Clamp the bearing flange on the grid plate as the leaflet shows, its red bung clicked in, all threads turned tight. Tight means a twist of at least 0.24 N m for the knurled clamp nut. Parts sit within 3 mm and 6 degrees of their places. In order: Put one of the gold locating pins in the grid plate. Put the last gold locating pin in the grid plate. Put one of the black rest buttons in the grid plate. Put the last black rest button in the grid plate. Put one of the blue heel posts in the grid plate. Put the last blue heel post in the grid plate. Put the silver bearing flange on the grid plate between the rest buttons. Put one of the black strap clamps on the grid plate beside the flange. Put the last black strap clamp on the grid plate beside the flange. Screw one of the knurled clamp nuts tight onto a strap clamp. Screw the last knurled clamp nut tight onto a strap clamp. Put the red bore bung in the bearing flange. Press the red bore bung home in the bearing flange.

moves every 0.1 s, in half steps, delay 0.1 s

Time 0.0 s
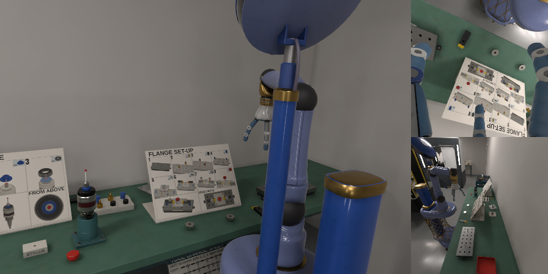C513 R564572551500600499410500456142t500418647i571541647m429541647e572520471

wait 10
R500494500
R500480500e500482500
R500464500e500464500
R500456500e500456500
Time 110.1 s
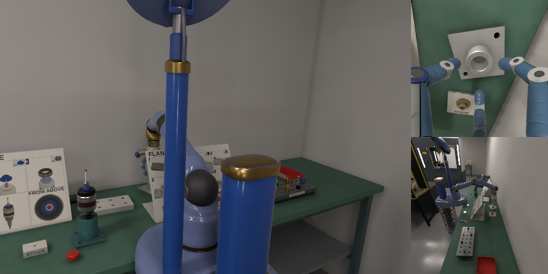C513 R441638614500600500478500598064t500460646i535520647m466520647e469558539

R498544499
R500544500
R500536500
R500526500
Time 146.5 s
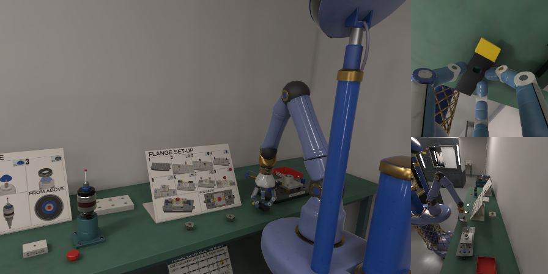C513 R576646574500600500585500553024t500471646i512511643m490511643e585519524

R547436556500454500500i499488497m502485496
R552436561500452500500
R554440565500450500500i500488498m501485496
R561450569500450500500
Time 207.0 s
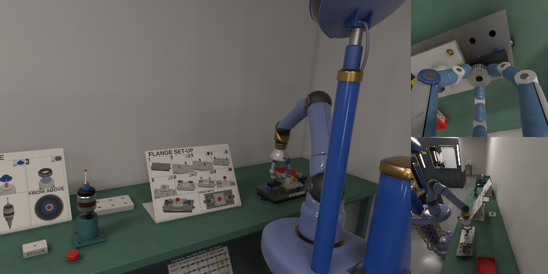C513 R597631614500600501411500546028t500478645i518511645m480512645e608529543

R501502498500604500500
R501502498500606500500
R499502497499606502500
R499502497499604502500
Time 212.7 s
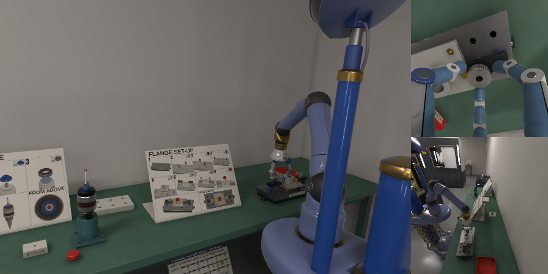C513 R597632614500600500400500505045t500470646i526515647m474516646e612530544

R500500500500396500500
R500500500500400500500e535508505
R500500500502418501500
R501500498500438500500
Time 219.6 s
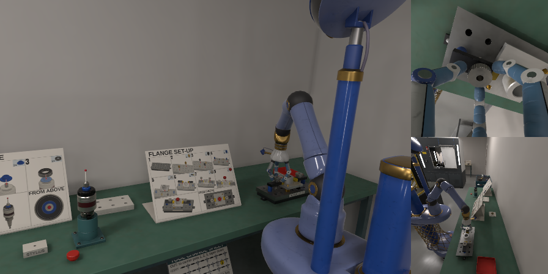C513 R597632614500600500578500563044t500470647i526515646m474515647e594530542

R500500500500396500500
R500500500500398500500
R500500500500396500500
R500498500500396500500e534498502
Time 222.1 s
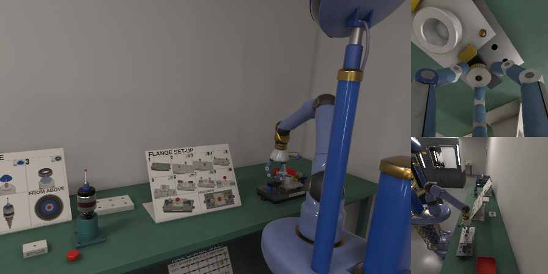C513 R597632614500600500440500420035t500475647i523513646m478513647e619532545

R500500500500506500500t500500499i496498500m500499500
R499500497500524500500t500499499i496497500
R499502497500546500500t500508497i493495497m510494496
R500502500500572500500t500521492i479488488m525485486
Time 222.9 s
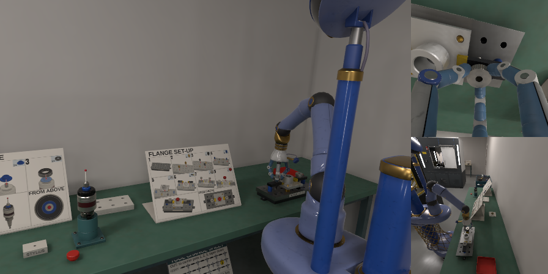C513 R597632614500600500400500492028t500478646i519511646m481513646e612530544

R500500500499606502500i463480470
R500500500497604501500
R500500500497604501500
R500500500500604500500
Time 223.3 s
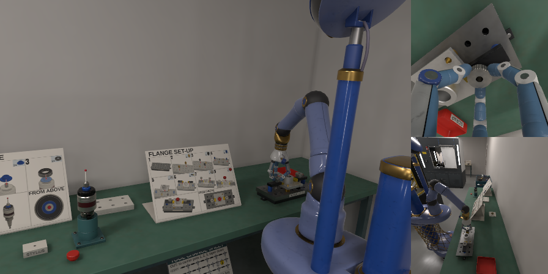C513 R597632614500600500425500566028t500478646i518511646m481513646e606529543

R500500500500604500500
R500500500499604502500
R503500499499602502500
R503500499500604500500
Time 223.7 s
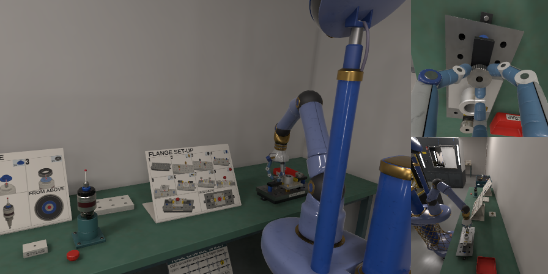C513 R597632614500600500496500600028t500478646i518511646m481513646e600529543

R501500498500604500500
R501500498499604502500
R501500498499604502500
R501500498500604500500
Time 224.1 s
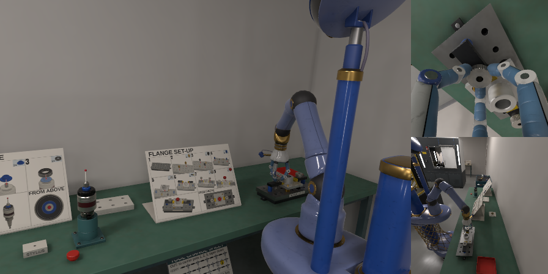C513 R597632614500600500569500573028t500478646i519511646m481513646e594530543

R501500498500604500500e482504498
R501500498499604502500m537474468
R501500498499604502500
R501500498500604500500
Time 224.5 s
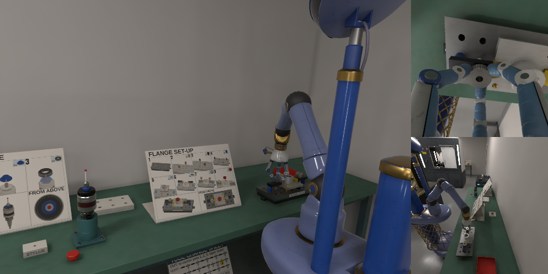C513 R597632614499600500600501501028t500478646i519511646m481512646e589531542

R501500498500604500500
R501502498500604500500
R499502497498604499500
R499500497497604501500
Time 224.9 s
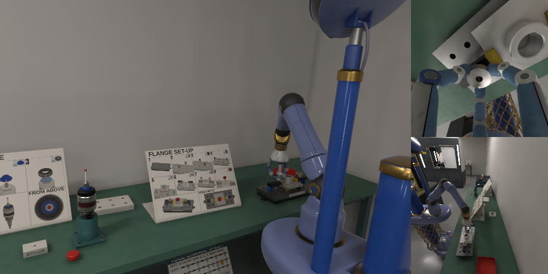C513 R597632614500600500570500429028t500478646i518511646m481512646e583533542

R499502497499600502500
R498502499500584500500i463481470m537474468
R498502499500562500500
R498502499500532500500
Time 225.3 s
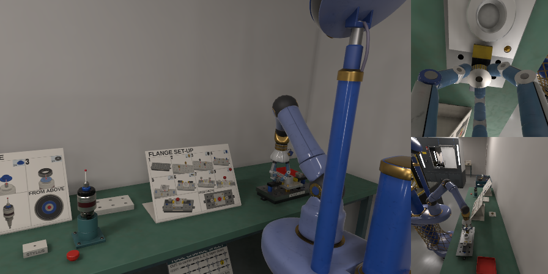C513 R597633614500600500509500400028t500478646i518511646m481512646e578535542

R498500499498510499500
hold
hold
Rt500525488i470484480m530480479
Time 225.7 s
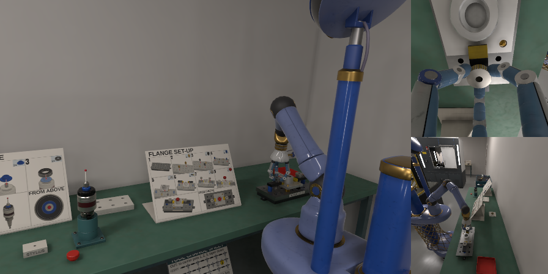C513 R597632614500600500499500400028t500478646i518511646m480511646e578536542

R498502499500498500500t500509497i489494495m511492495
R498502499500496500500t500499500i500500501m500500501
Ri501501500m499500500
R498502499500496500500t500499499i501501499m499501499
R500502500500492500500t500499499i501501499m499501499
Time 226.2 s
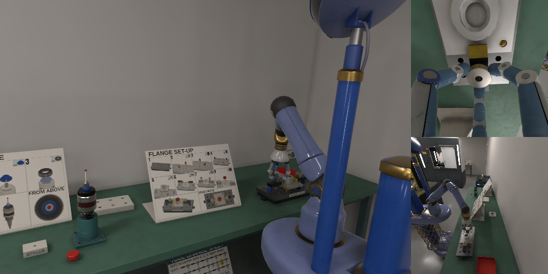C513 R597633614500600500501500400033t500475646i520512646m479512647e578536542

R500500500500476500500t500495500i505503500m495503500
R500500500500454500500t500494500i506503500
R500498500501428498500
R500498500501406498500t500499501i502501501
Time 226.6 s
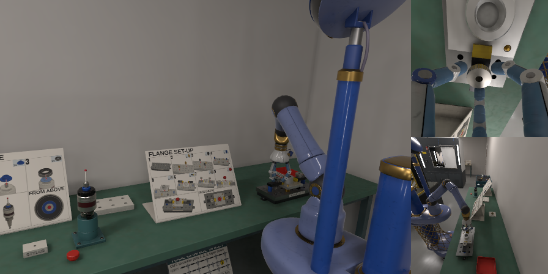C513 R597633614500600500535500406044t500469646i525515646m474515647e580534542

R500498500500398500500i501500501
R500498500502396501500
R500498500502394501500
R500498500500396500500
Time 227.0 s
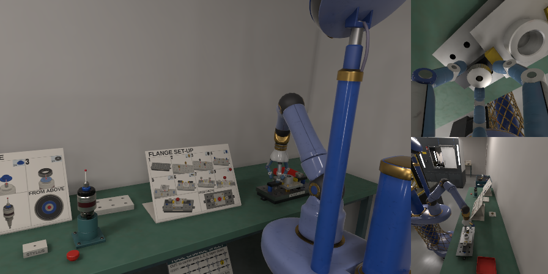C513 R597632614500600500591500460045t500470647i526515647m474515647e586532542

R502498501501396498500
R500500500501396498500
R501500498500396500500
R500498500500396500500
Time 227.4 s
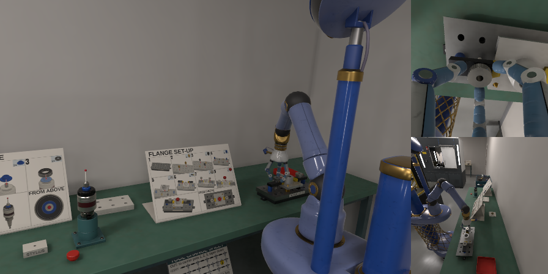C513 R597632614500600500593500538045t500470647i526515647m474515647e592530542

R500498500500396500500
R500500500500398500500
R500500500500396500500
R500500500500396500500
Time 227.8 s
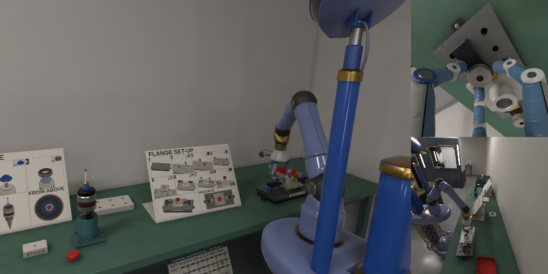C513 R597632614500600500537500593045t500470647i526515647m474515647e598529543

R501500498500396500500
R501498498500398500500
R500498500500398500500
R500500500501396498500
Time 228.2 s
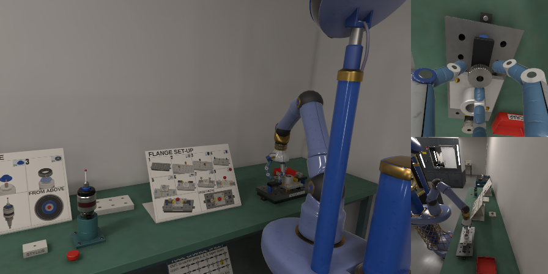C513 R597632614500600500459500591045t500470647i526515647m474515647e604529543

R502500501501396498500
R500498500500396500500
R501500498500398500500
R500500500500396500500
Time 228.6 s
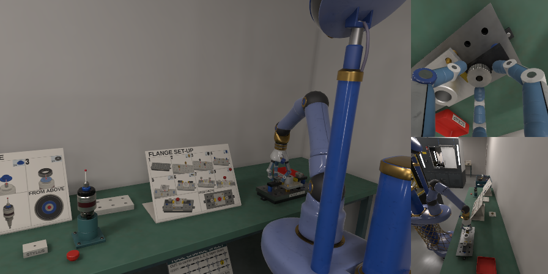C513 R597632614500600500406500534045t500470647i526515647m474515647e609530544

R500500500500396500500
R500500500501396498500
R501500498501396498500
R501500498500400500500
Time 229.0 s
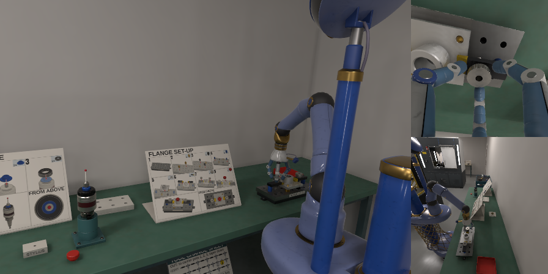C513 R597632614500600500410500456045t500470647i526515647m474515647e615531544

R500500500500416500500
R500500500500438500500
R500500500500466500500
hold
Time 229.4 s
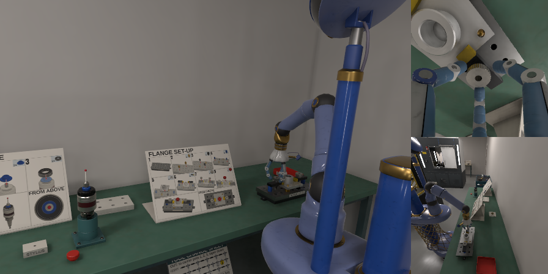C513 R597632614500600500441500419045t500470647i526515647m474515647e618532545

hold
hold
Rt500506500i495497500m505497500
R500498500502502501500
Rt500506500i495497500m505497500
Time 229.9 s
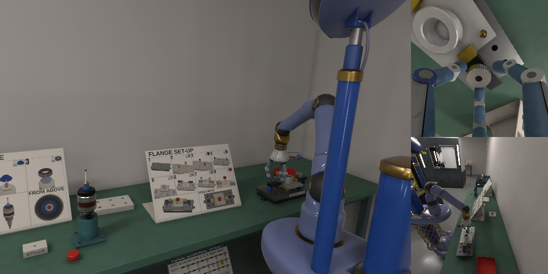C513 R597632614500600500441500419039t500473647i524514647m476514647e618532545

R498500499500502500500t500506500i495497500m505497500
Rt500501500i495497500m501499500
R501500498500506500500t500503499i499499500m502499500
R501502498500524500500t500516493i484491491m517490491
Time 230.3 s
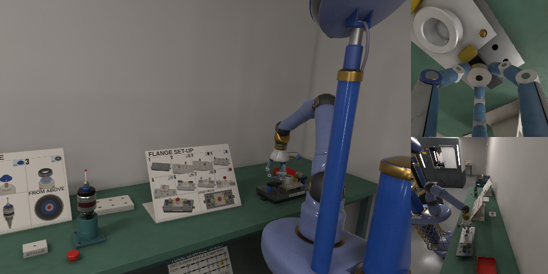C513 R597632614500600500440500420033t500475648i520512647m478512647e618531544

R500502500497546501500t500527486i471484480m531482480e496500502
R498502499497572501500t500529485i469483479m532481478
R500502500500594500500t500527485i470483480
R498500499500602500500t500530483i467481476m534480475
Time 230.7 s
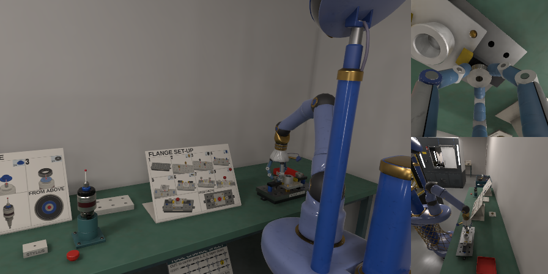C513 R597633614500600500412500453028t500478647i519511646m480512646e615531544

R498500499499604502500t500532481i465479472m537478471
R500500500499604502500t500533480i463478470m538477469
R500500500500604500500
R500500500500604500500
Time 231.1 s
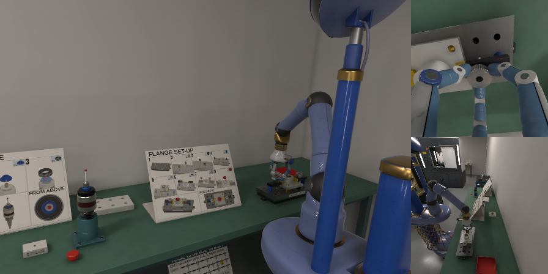C513 R597633614500600500405500530028t500478646i518511646m480512646e609529544

R500500500499604502500
R500500500499604502500
R500500500499606502500
R500500500499604502500
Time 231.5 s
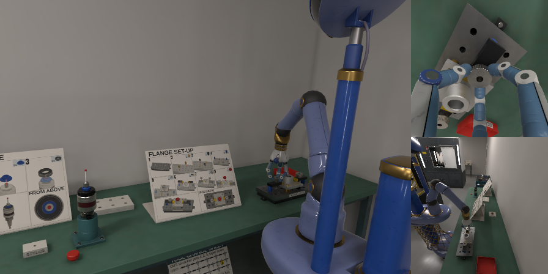C513 R597633614500600500456500590028t500479646i519511646m480512646e603529543

R502500501498604499500
R502500501498604499500
R500500500500604500500
R501500498500604500500
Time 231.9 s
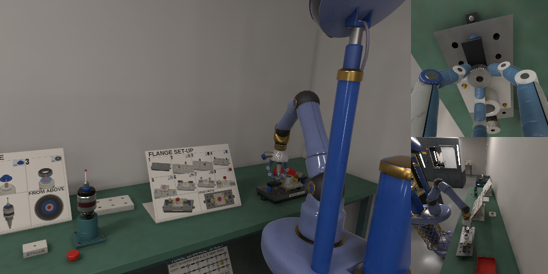C513 R597633614500600500534500594028t500479646i519511646m481512646e597530543

R503500499499602502500
R503500499499604502500
R501500498500604500500
R501500498500604500500
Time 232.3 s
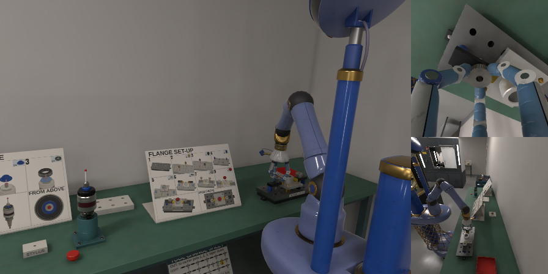C513 R597633614500600500591500541028t500478646i519511646m481512646e591531543

R501502498500604500500
R501502498500604500500
R501502498500604500500i462479469m536476469
R501502498499604502500
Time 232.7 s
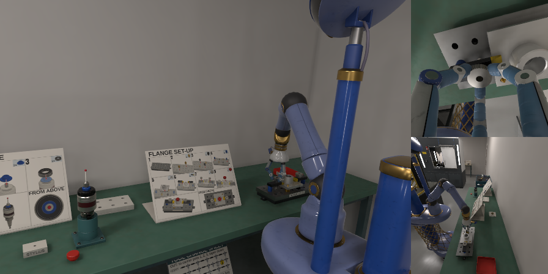C513 R597633614500600500593500463028t500478646i519511646m481512646e585532542

R501502498499604502500
R501502498498606499500
R499502497498602499500
R499502497500582500500
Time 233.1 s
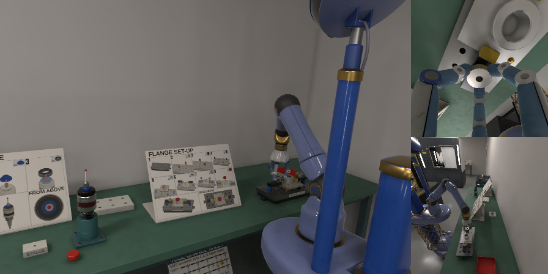C513 R597633614500600500538500408028t500478646i518511646m480511646e579535542

R498502499499560502500
R500502500499534502500
hold
hold
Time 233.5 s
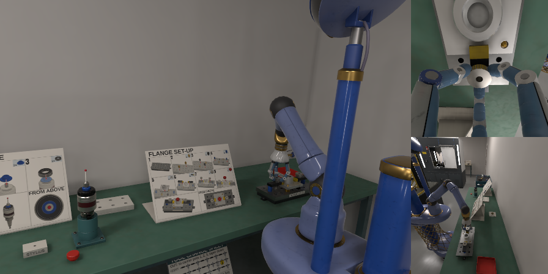C513 R597633614499600500500500400028t500478646i518511646m480511646e577536543

Rt500525487i471483480m530481480
Rt500509496i489493495m511493495
R498502499498498499500t500499500i500500501m500500501
Rt500499500i501500500m499500500
R498502499500496500500t500499500i501501500m499501500
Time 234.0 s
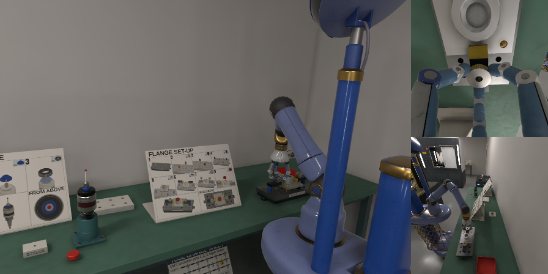C513 R597633614500600500501500400032t500476647i520512647m478512647e577536543

R500502500500492500500t500499499i501501499m499501499
R500500500500476500500t500495500i504503500m496503500
R500500500502454501500t500494500i506503500m496503500
R500498500503428499500
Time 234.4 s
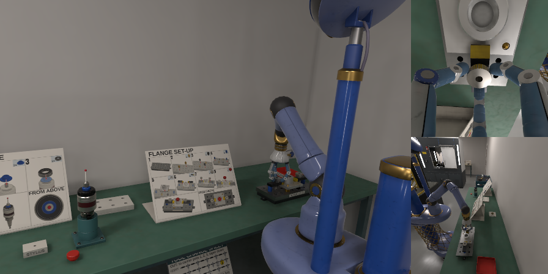C513 R597633614500600500520500402041t500471647i524515646m475514646e578535543

R500498500501408498500t500498500
R500498500500398500500i501500500
R502498501500396500500
R500498500501396498500
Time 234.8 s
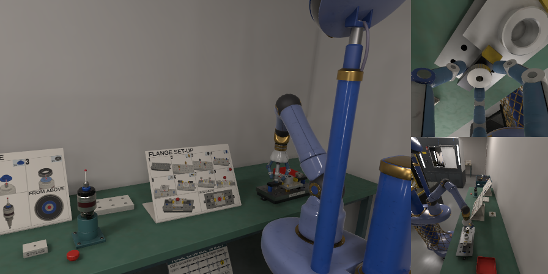C513 R597633614500600500582500443045t500469647i526515646m474515646e584533543

R500498500501398498500
R500498500500398500500
R500498500500396500500
R501500498500396500500
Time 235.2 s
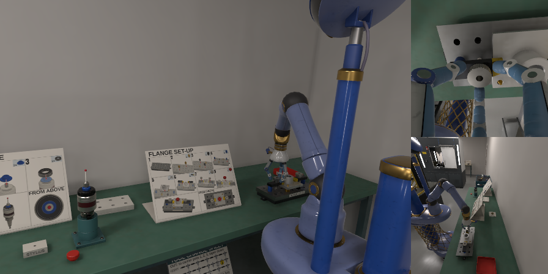C513 R597633614501600500598499518045t500469647i526515646m474515646e590531543

R501500498500396500500
R500498500502398501500
R500498500500398500500
R500500500500396500500
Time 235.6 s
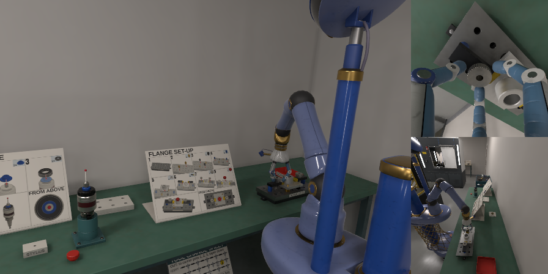C513 R597633614500600500555500583045t500469647i526515646m474515646e596529543

R500500500500398500500
R500500500500398500500e534500502
R500500500500396500500
R500498500500396500500
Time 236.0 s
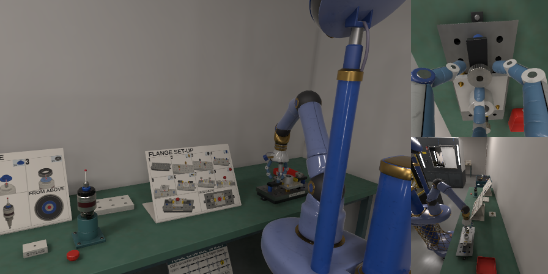C513 R597633614500600500479500598045t500469647i526515646m474515646e603529543

R500498500501396498500
R500500500501398498500
R501500498500398500500
R501500498500398500500
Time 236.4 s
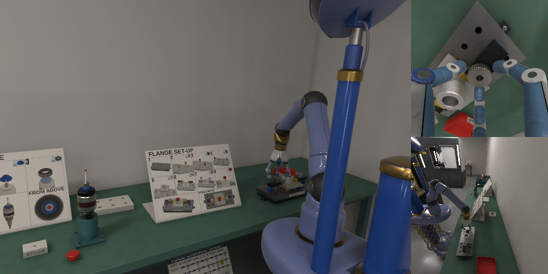C513 R597633614500600500415500553045t500469647i526515646m474515646e608530544

R498500499500398500500
R498500499500396500500
R500500500500396500500
R500500500501396498500
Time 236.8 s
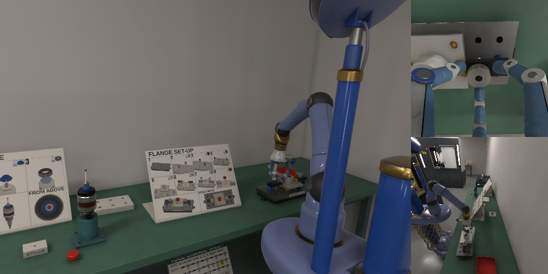C513 R597633614500600500403500477045t500469647i526515646m474515646e614531544

R500500500503400499500
R501500498500418500500
R501500498500440500500
R500500500500466500500
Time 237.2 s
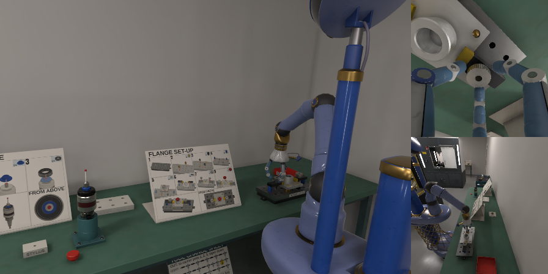C513 R597633614500600500435500424045t500469647i526515646m474515646e618532545

hold
hold
Rt500503500i498499500m502499500
Rt500505500i496498500m504498500
R500498500500502500500t500505500
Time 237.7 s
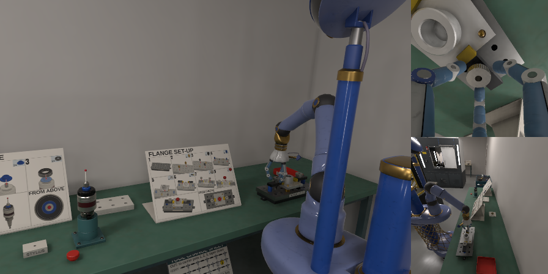C513 R597633614500600500439500421043t500471647i526515646m475515646e619532545

Rt500505500i496498500m504498500
R500500500500502500500t500505500i496498500m504497500
R500500500500506500500t500500499i496498500m504497500
R500500500500522500500t500499500i496498500m499500500
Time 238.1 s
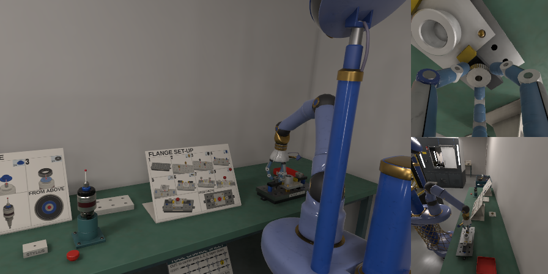C513 R597633614500600500438500422034t500475647i521512646m478513647e618532545

R500502500500544500500t500502499i499499500m502499499
R500502500500572500500t500516494i485491492m517490491
R500502500499592502500t500527487i471483480m531481480
R500500500499598502500t500533480i462479469m538477469
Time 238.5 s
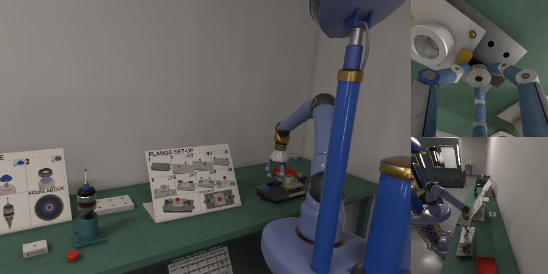C513 R597633614500600500411500455029t500477646i519510646m480513646e615531544

R500498500500598500500t500532481i463480470m537477470
R500498500500600500500
R500498500499602502500t500530482
R500498500499602502500
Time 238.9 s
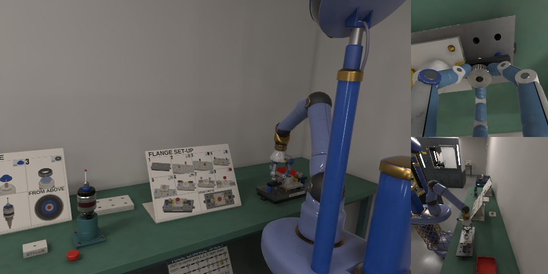C513 R597633614500600500404500529028t500479645i519510645m482513646e609530544

R500498500498600499500
R500498500498600499500
R500498500499602502500
R500498500499602502500i462481471m535475471
